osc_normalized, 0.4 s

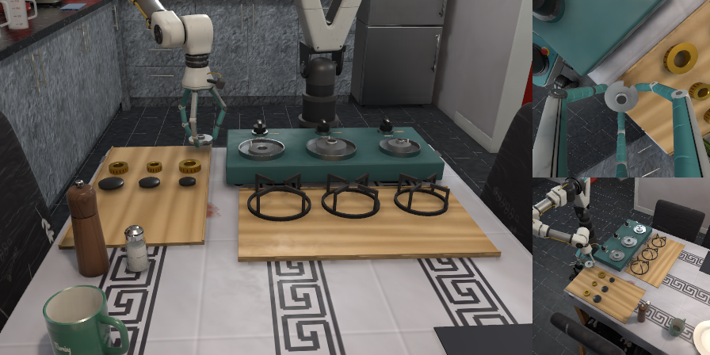R 253 -470 41, 0 -1 -100, 8 -100 0, 61, tips 0 -36 199, 32 18 199, -32 19 199. Base. Camera 1538 -694 549, -86 28 -44, 30 95 1

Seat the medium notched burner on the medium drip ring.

[0.204, 0.132, 0.293, 0.002, -0.003, -0.679, 0.47, 0.000, 0.000, 0.000, 0.000, 0.000, 0.000, 0.000, 0.000, 0.000, 0.000, 0.000, 0.000]
